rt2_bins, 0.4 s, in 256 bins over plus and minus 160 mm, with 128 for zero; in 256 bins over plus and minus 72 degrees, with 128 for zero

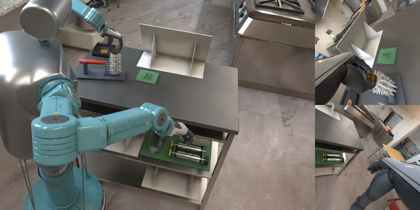R 386 -442 197, 0 0 -100, 100 0 0, 96, tips 15 -12 123, 21 106 124, 4 106 125. L 443 280 178, -1 0 -100, -99 -15 1, 18, tips 16 -31 124, 24 -64 125, 6 -63 125. Base. Camera 2 -919 904, 40 64 -66, 88 -46 9

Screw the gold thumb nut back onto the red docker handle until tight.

0 128 128 128 128 128 128 0 128 128 128 128 128 128 128 128 128 128 129 128 128 128 57 247 128 128 128 128 128 128 128 128 128 128 128 128
